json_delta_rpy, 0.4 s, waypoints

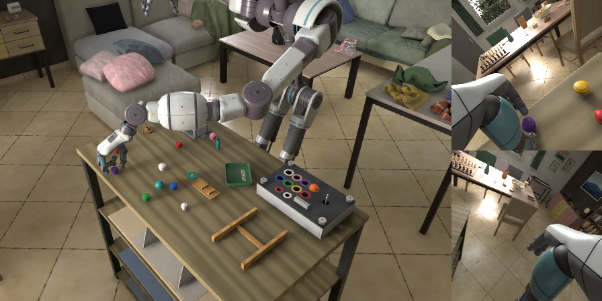R 419 -459 1312, -1 0 -100, 90 -44 -1, 119, tips 21 -14 152, 30 130 154, 6 130 155. L 979 13 929, 1 -1 -100, -99 12 -1, 23, tips 21 -28 153, 22 -89 154, 9 -54 93. Base. Camera 1390 1165 1862, -52 -61 -60, -76 65 0

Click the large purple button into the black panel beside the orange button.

{"right": {"position": {"x": 0.2, "y": 0.2, "z": 0.2}, "index": {"index_x": 0.0, "index_y": -0.1, "index_z": 0.0}}, "left": {"position": {"x": 0.6, "y": 0.9, "z": 0.0}, "rotation": {"roll": 0.7, "pitch": 0.1, "yaw": 0.0}, "grip": 0.14, "thumb": {"thumb_x": 0.0, "thumb_y": -4.5, "thumb_z": 0.0}, "index": {"index_x": 0.0, "index_y": 2.4, "index_z": 0.0}, "middle": {"middle_x": 0.0, "middle_y": -0.1, "middle_z": 0.2}}}
